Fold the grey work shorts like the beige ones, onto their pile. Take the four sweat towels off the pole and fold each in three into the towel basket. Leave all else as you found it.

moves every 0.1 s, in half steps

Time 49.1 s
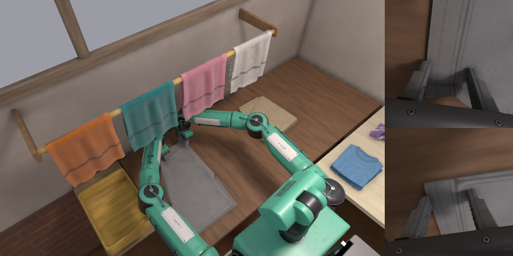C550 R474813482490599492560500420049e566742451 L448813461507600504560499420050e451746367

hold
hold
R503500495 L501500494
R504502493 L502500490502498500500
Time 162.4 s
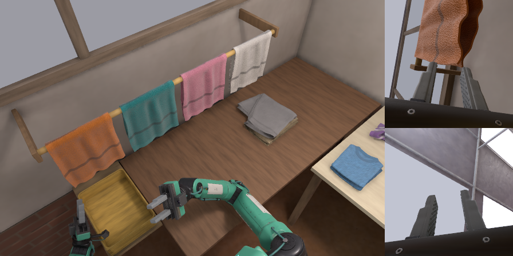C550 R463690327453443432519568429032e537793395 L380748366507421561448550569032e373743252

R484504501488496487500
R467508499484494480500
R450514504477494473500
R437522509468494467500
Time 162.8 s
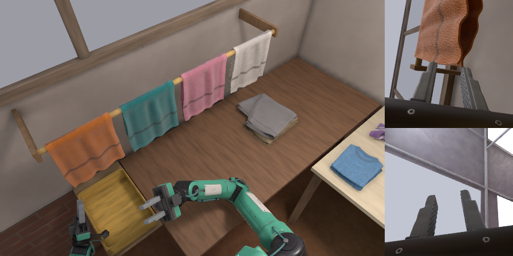C550 R456692327448442437531556423032e539790398 L380748366507421561448550569032e373743252

R429532516459494463500
R423544524453494459500
R418556538450496459500e515456524
R423568553445500460500e523450527
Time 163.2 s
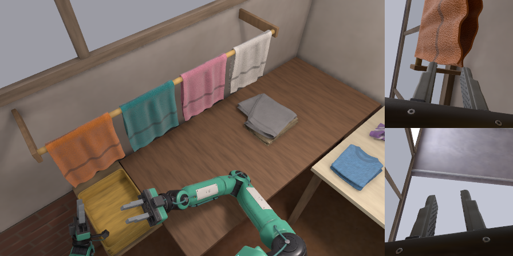C550 R439702333433442454546516413032e541782402 L380748366507421561448550569032e373743252

R432576567442502465500e527444528
R443584584439504471500e529442527
R459584598439508479500e529442525
R477584608441510487500e528444520
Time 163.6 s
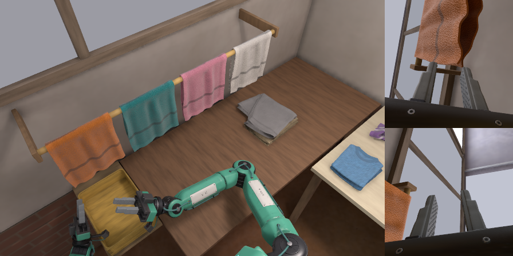C550 R426719350420443482542467415032e547770408 L380748366507421561448550569032e373743252

R496580616444510496500e531444519
R513572619448510503500e535448518
R527562614456510507500e530456513
R537552604463508511500e529460510
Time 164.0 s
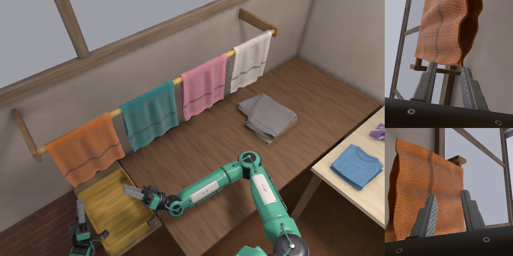C550 R427735374420441509537438431032e554759411 L380748366507421562448550569032e373743252

R542540591468508514500e521466507
R541530574475506513500e519470506
R535520557483504513500e512480503
R527512538488502510500e510488502
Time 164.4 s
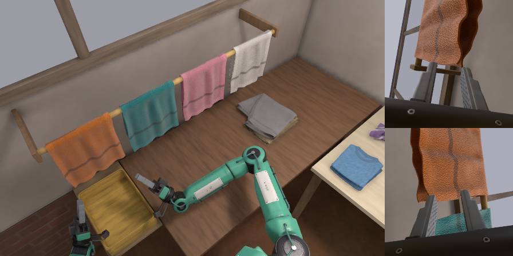C550 R435743391426437523541430442032e559753413 L380748366507422562448550569032e373744252

R516504520e504492501
R507504506498502502500
hold
hold
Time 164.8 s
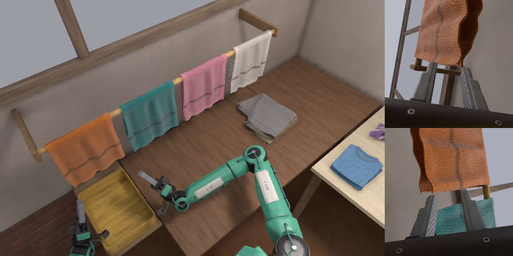C550 R437744394428436526542429443032e560752413 L380748366507421562448550569032e373743252

hold
hold
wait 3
R497500503503500503500
R494502509507498506500
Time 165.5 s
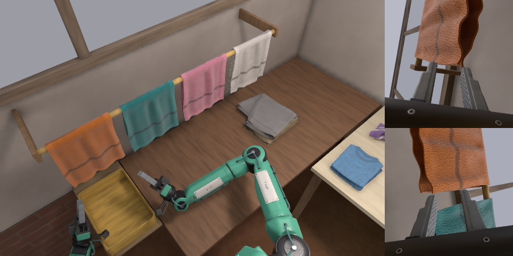C550 R436744394429435525543431442032e559752413 L380748366507421561448550569032e373743252

R490506516510498508500
R490508520512500509500
R489508522514500509500
R487506522514500511500e475508495
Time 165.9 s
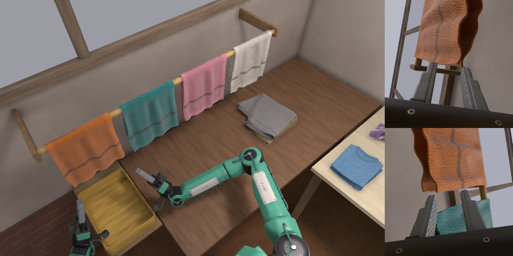C550 R433746399433428518548440436032e556755412 L380748366507421562448550569032e373743252

R487508522514500511500e471508494
R490508520514500511500e473510494
R492508517510500508500e477510495
R494502511507500506500
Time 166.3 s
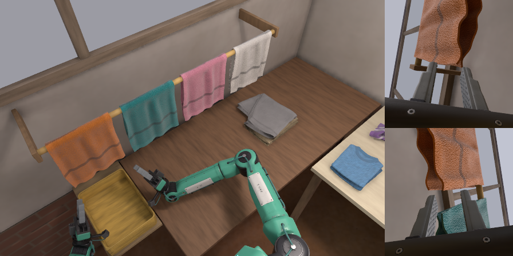C550 R431748403438422511552449432032e551756411 L380748366507421562448550569032e373743252

R497500505
R502500502
hold
hold
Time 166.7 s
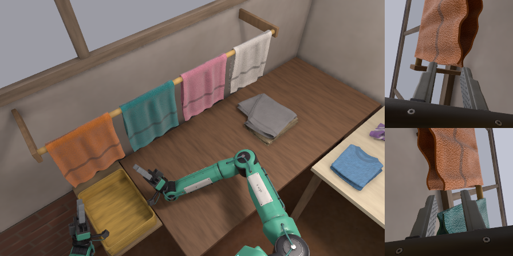C550 R430748404439422511552450431032e550756411 L380748366507421561448550569032e373743252

R500492500 L503496503
R495488503 L503492507
R491482504 L503488513
R487480503 L505486515
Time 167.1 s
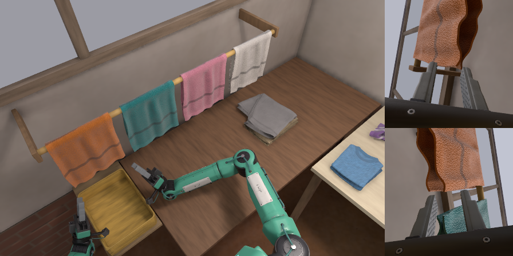C550 R429746404439422511552450431032e549756411 L380747368507421561448550569032e374743253

R485478503 L506484518
R485478503 L504484517
R487476503 L504486517498502498500
R487476503502502500500 L504486517
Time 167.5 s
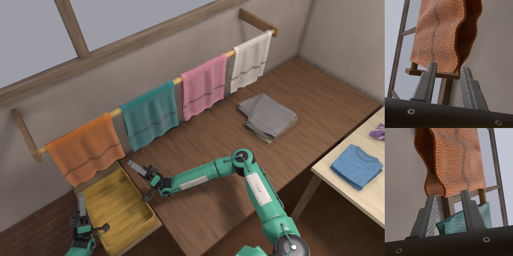C550 R425741405439422511552450431032e547754410 L381744372506422562449551569032e374742256

R489480502 L505488513500500500500
R493488503500500500500 L504490509
R498494502 L503494505
hold
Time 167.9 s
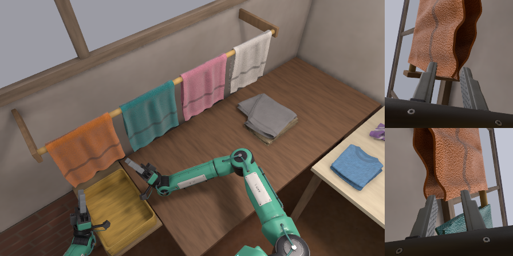C550 R423739406439422511552450431032e545753410 L381743374507422562448550569032e374742258

hold
hold
R500494498 L502494502
R498490500 L503490505
R494484501e486490497 L504486509
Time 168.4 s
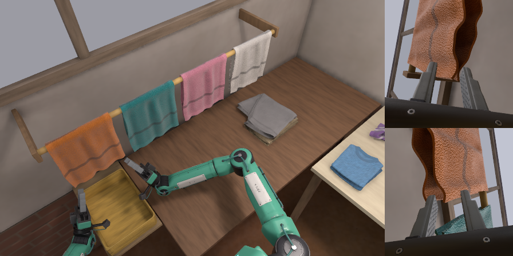C550 R423738406439422511552450431032e545753410 L381741375507422562448550569032e375742258

R489482502 L504484511
R489480502 L503480513
R489480502 L504480511
R490480500 L506480511
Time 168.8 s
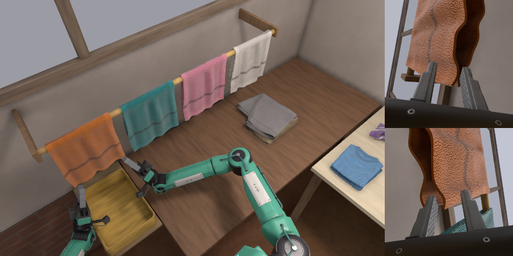C550 R420734406439421510552450431032e543750410 L381738377507422562448550569032e375740260

R490482500 L505482513
R489482502 L503480513e505488515
R489480502 L503480513
R490478500 L504478511
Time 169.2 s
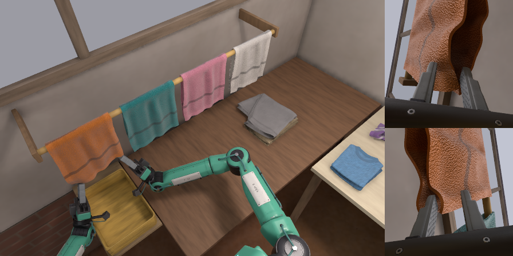C550 R417731407439421511552450431032e540749409 L382734380507422562448550569032e376738262

R490480500 L504482511
R489480502 L503480513
R489482502 L505482513
R492484500 L506484509
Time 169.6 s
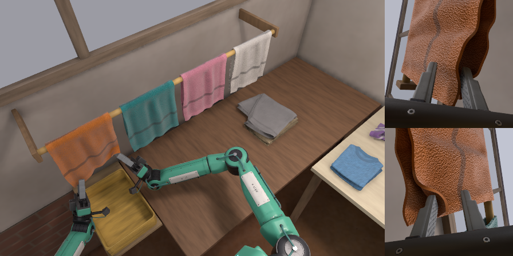C550 R414727407439421510552450431032e538747408 L382731383507422562448550569032e376737264

R496488499 L505488505
L502492502
hold
hold
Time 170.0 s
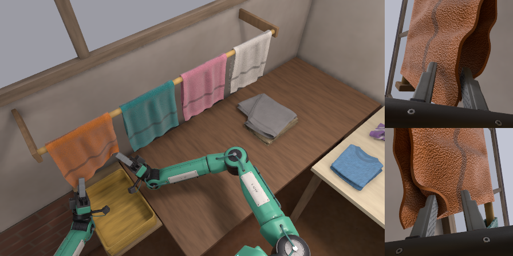C550 R413726407439422510552450431032e538747408 L382730384507422562448550569032e376737264

hold
R502498498
hold
hold
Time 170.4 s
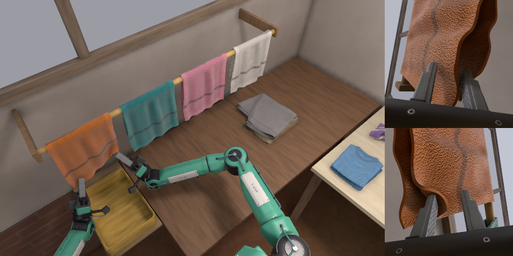C550 R413726407439422511552450431032e538747408 L382730384506422562448550569032e376737264

hold
hold
hold
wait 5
R500500502500500500468 L502498502500498500490
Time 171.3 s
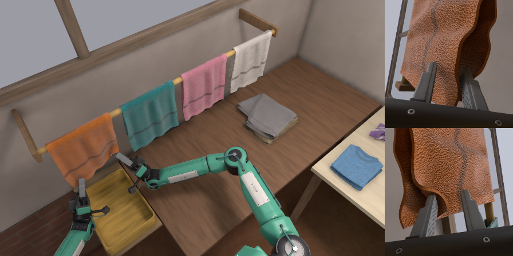C550 R413726407439422511552450431032e538747408 L382730384506422562448550569032e376737264

R499502506 L499500504500498502468
R496504507 L499502506
R496504507 L499504506
R497502505e489500496 L499504506
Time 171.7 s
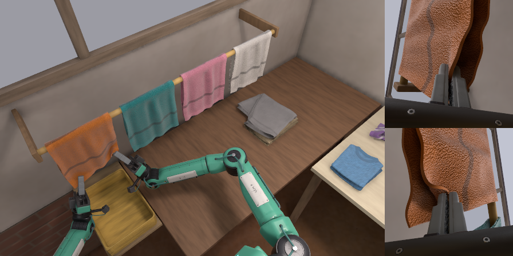C550 R412727409439422510552450431002e537748408 L381731385507422562447550569003e377737265

R499502504e488498497 L499502506
R500500502 Le503504513
hold
L502494498
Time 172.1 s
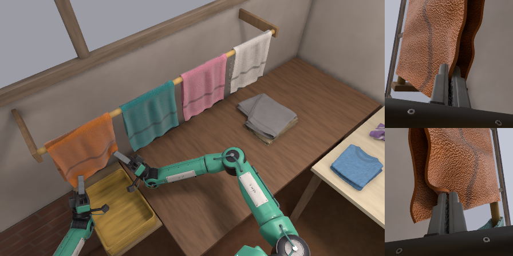C550 R411728410439422510552450431002e536746407 L381731386507422562447550569003e377737266

hold
hold
hold
hold
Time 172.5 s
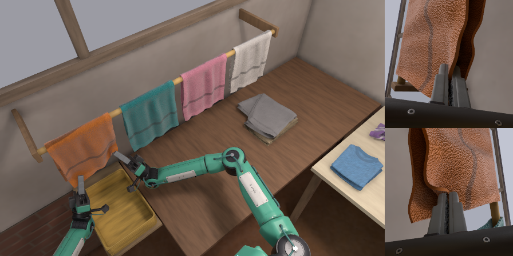C550 R411728410439422511552450431002e536746407 L381731386507422562447550569003e377737266

hold
hold
hold
R510496492495502497500 L508494491497500497500
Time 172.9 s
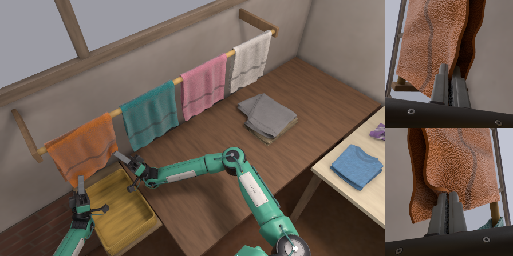C550 R412728410439422511552450431002e536746407 L381731386507422562447550569003e377737266

R516496483489502494500 L514492481491500492500
R525492471484500490500 L523486470484500488500
R528492465481500486500 L526484465481500486500
R531492462477500485500 L529484461479500483500
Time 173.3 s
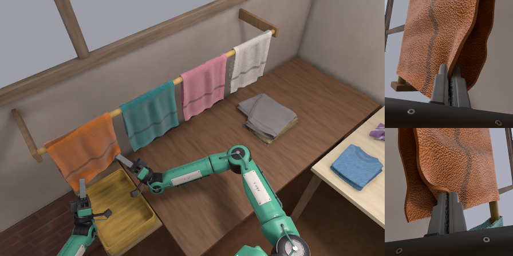C550 R416727405433428520547439437002e542746409 L384729381500428569452561563003e375734257

R528496463477498485500 L528488463477500483500
R528496463477498483500 L528490465477502483500
R528496463479500483500 L528490465477502485500
R528496465479500485500e522478503 L528492465477500485500e503478449
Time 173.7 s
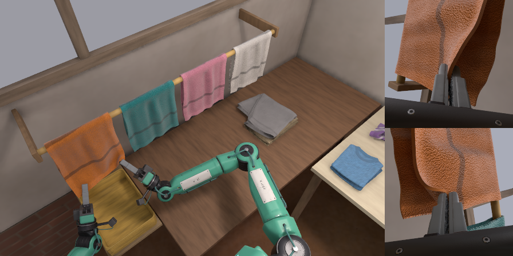C550 R421727397425441530539424448002e549744411 L390727373492441580461576552003e374730243

R527498467477500485500 L526496465477500483500e505478450
R527498467477500483500 L526498465477500483500e506482454
R526496465477500483500 L528496465477500483500e506478454
R526500467477500483500 L527498467477500483500e507478459
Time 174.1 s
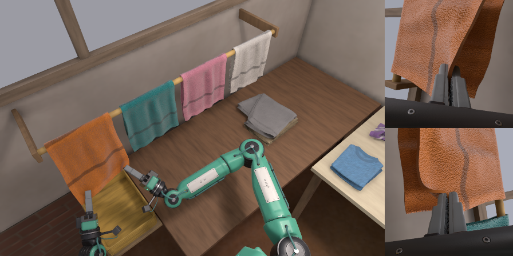C550 R427727390419457539529412462002e553738412 L395727366485456589471588539003e375726232

R526500467477500485500 L525500469477500485500e508478461
R525500469477500485500 L525502469477502485500e510476461
R525500469477500483500 L526502467477502483500
R525500469477498483500 L523502468477500483500
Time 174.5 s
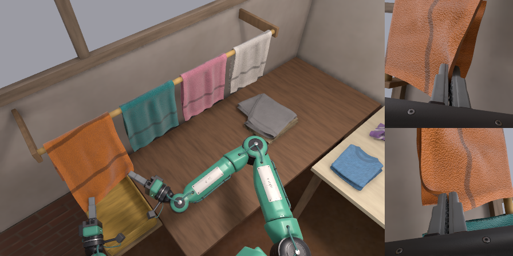C550 R432727383415474545518404477002e555733411 L400727359482473595483596524003e377721223

R525502469477498483500 L525502469477500483500e511480466
R525502471477500485500 L525502471477500483500e511486468
R522502472477500483500 L522504472477500485500e513484470
R520504474477500483500 L520504474477500485500e512482472
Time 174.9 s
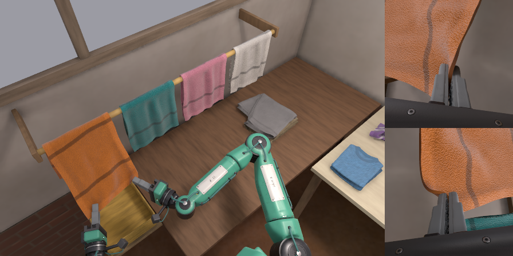C550 R437728377412492547505400494002e556727410 L405728353480491598495600508003e380717216

R522504474479500483500 L520504474477500483500e511486476
R522506474477500483500 L521506476477500483500e509488479
R520508476477500483500 L521508476477500483500e510488482
R517508477477500485500 L520508476475500482500e512482482
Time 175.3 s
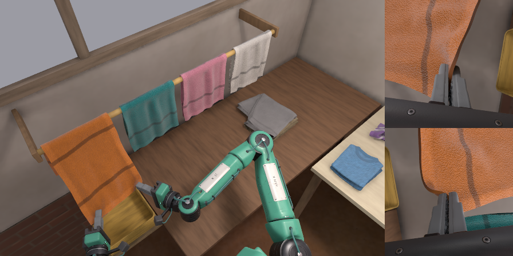C550 R441730372412511547493401510002e557722409 L409730348480510597507599491003e382715210

R519508477477500483500 L517508477475500482500e512482484
R519508477477500483500 L517510477477500483500e508488490
R519510477477500483500 L519512477477500485500e506494493
R517512479477498483500 L519512479477500485500e503496497
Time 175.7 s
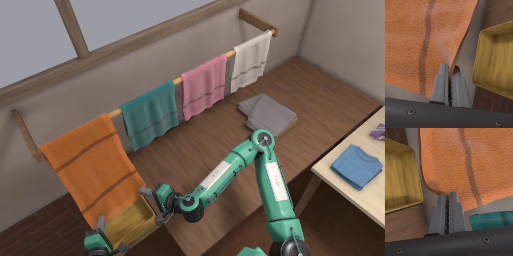C550 R444732367415529544481405526002e557718408 L412732343482528594519595475003e384713207

R517512479477498483500 L516512481477500483500
R516510481477500485500 L514512481477500483500
R516512481479500485500 L516512481477500483500e504490501
R513510486483500486500 L513510486481500486500e498498508
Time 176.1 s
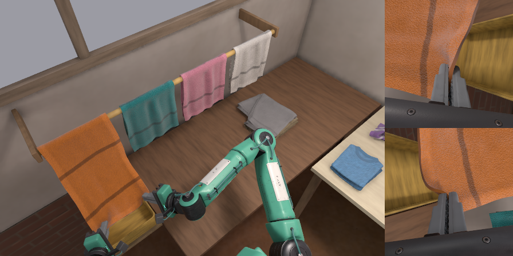C550 R447735363419545537470414541002e557717408 L415735339487545588531587460003e385711206

R510508492486500489500 L510508490486500491500e496502507
R505504495 L505504495493500496500
L505502497497500497500
hold
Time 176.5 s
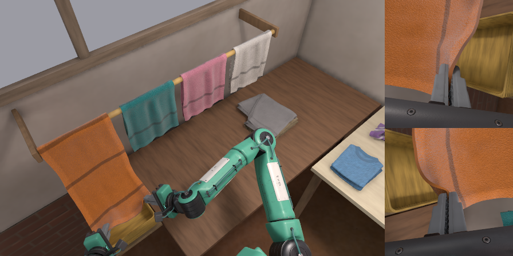C550 R448736362421552534466418546002e557717408 L416736338489551585535582455003e384711206

hold
hold
hold
hold
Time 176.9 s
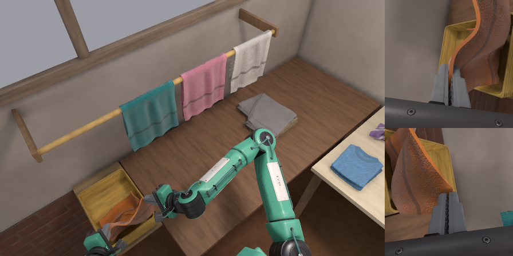C550 R448736362421552534466418546002e557717408 L416736337489552585535582454003e384711206

R504498501 L504498501
hold
hold
hold
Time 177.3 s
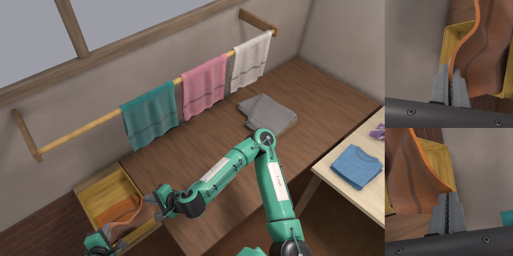C550 R448736362421552534466418546002e557717408 L416736338489552585535582454003e384711207

hold
hold
hold
hold
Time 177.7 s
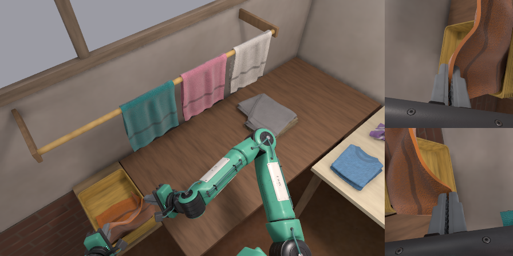C550 R448736362421552534466418546002e557717408 L416736338489552585535582455003e384711207

hold
hold
hold
hold
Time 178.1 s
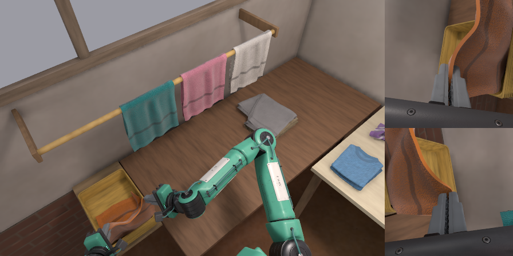C550 R448736362421552534466418546002e557717408 L416736338489552585535582455003e384711207

hold
hold
hold
hold
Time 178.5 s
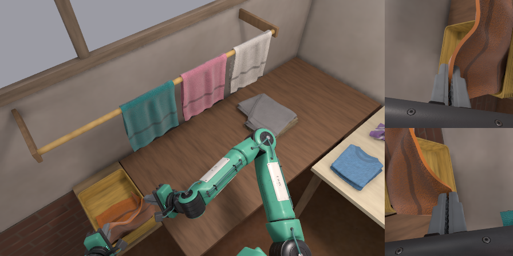C550 R448736362421552534466418546002e557717408 L416736338489552585535582455003e384711207

hold
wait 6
R502496500 L502496498
R499484504502500502500 L500484502502500502500
R496470507503500503500 L494468507505500505500
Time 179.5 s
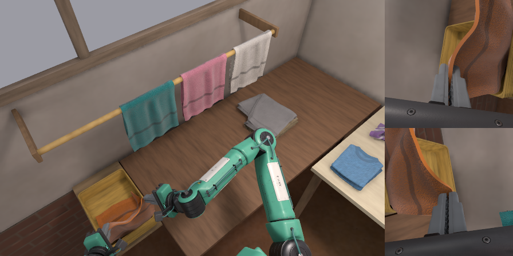C550 R448735362421551534467418546002e557717408 L416735338489551585534582455003e385711207

R494450511507500506500 L491450512507500506500
R491436514510500508500e506474491 L489436514509500506500
R490430516512500509500e508470490 L488430516510500508500
R490430516512500509500 L490428516512500509500
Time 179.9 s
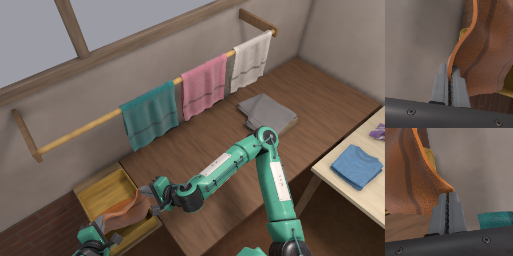C550 R445723365419545538471413540002e558711406 L413723341487545588530586460003e386708207

R492430517510500508500 L490428516512500511500
R492430517510500508500 L490428516512500509500e509478508
R493428515512500509500 L491428514512500509500e509476508
R495426515512500509500 L493426513512500509500e508478510
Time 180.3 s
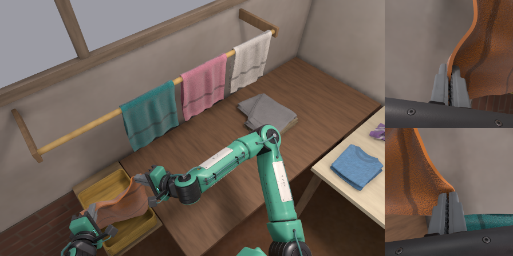C550 R443709369417537541476409533002e559706404 L410708344484537592524591467003e387704209

R495426515512500511500 L493426513514498511500e506480511
R495424515514500511500 L493424515514500511500e508480512
R495418515514500511500 L493418515514500511500e508480512
R495410515516500512500 L493410515516500512500e509478514
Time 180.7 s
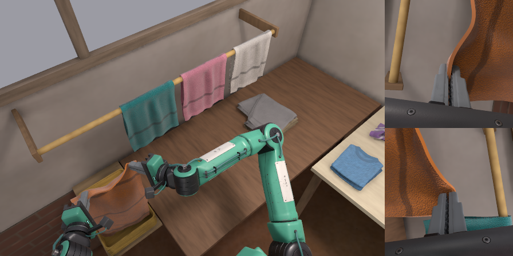C550 R441693372414527544482405524002e560702402 L408693347482527594518595476003e389699211

R495408515516500514500 L495408515518500512500e509476516
R497414514516500514500 L495410513518500512500e509478516
R499426514516500512500 L497424512516500512500
R501440515516500512500 L499440512516500512500
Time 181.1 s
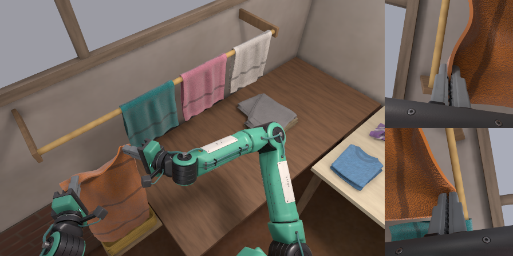C550 R439675376413515546490401513002e560697399 L407675351480515597510599487003e391695214

R505464515512500509500 L503464515512500509500
R510484519507500506500 L510484519509500506500
R521496525503500505500 L521494525
R532498533 L530498533
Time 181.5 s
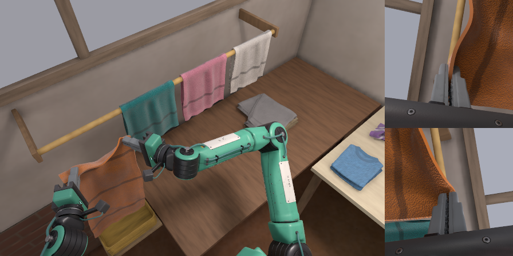C550 R441670380412508547495400507002e563698401 L408670355479508598505600493003e391693218

R542498544 L540498543e513468544
R548498553 L547498549
R555498557e561524511 L554498554
R559498560 L557500559
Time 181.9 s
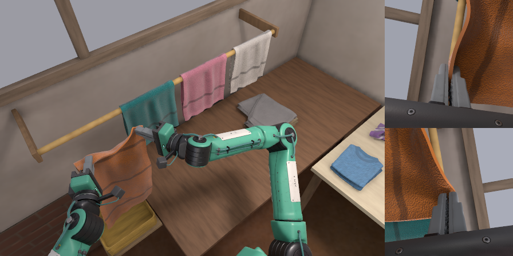C550 R450670391412508547495400507002e574703403 L417670365479508598505600493003e394686228

R560498562 L560498562
R560498564 L560498562e529466574
R560498562 L558500562
R559498560 L557498557
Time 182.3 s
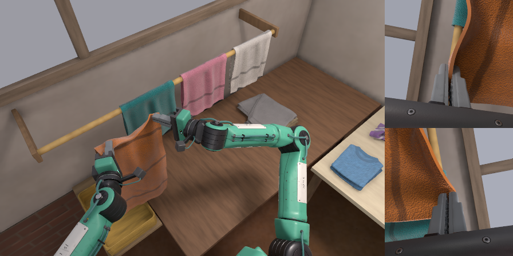C550 R463670405412508546495400508002e588710405 L429670379479508598505600493003e400679243

R551498556 L552498554
R548500553500502498500e546520495 L546498551500500500500e532480562
R547502549498502498500 L545502548e535482559
R545504546 L545504546498500498500
